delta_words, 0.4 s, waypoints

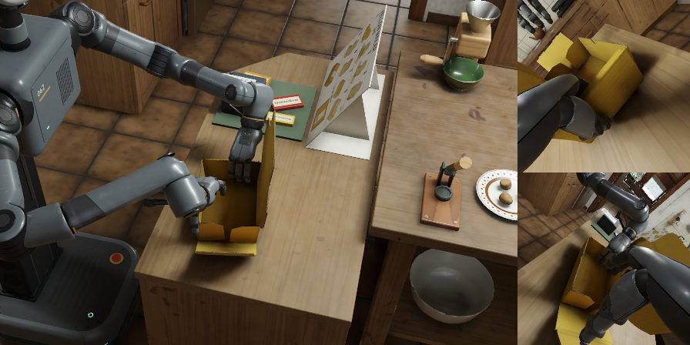R -84 1221 1058, 9 99 10, 21 -12 97, 96, tips 17 -13 122, 29 105 124, 6 107 125, -18 107 121. L 3 1357 1321, 4 100 -3, 31 2 95, 8, tips 18 -45 121, 26 -73 127, 6 -66 128, -14 -65 122. Base. Camera 2179, 3 72 70, 100 -4 0

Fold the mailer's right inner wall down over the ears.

R right 32 down 22 near 92 tipaway 12 ccw 4 tipright 1 close 28t500514502i498477501m500481500r502481500 L down 2 tipaway 0 close 3t500498499i500501500m500501500r500500500 B500500500
